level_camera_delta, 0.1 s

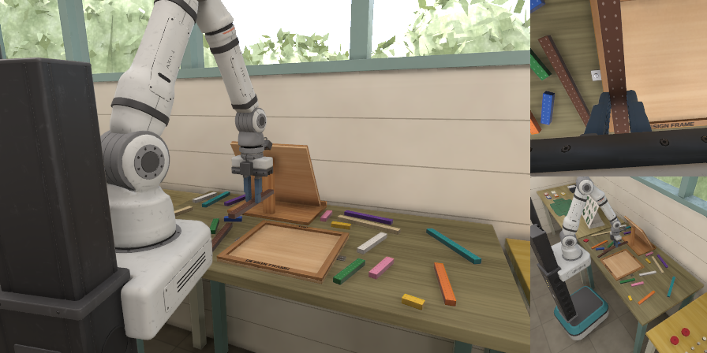R -41 303 979, 0 100 0, 90 0 -43, 19. Base. Camera 440, 0 24 97, 100 2 0

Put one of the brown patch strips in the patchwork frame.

R498536500501500500481 B500500500
